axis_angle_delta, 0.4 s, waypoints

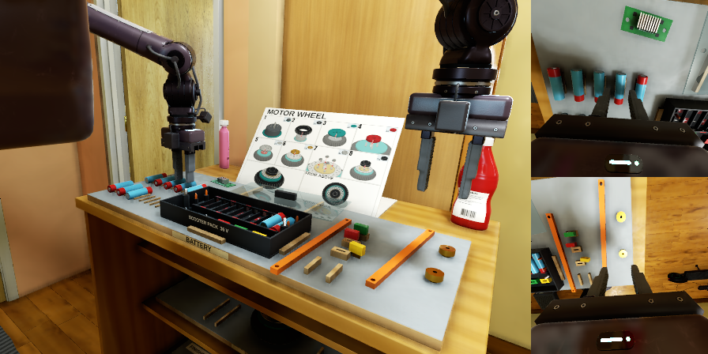R 473 -351 157, 0 0 -100, 0 -100 0, 40. L 514 235 53, 0 0 -100, 1 -100 0, 31. Base. Camera -25 -410 280, 78 57 -26, 59 -80 3

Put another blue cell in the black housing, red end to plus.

right position: 0.1 0.0 0.0
left position: 0.1 -0.1 -1.8; rotation: 0.62 0.44 -0.64 0.7
base: 0.0 0.0 0.0
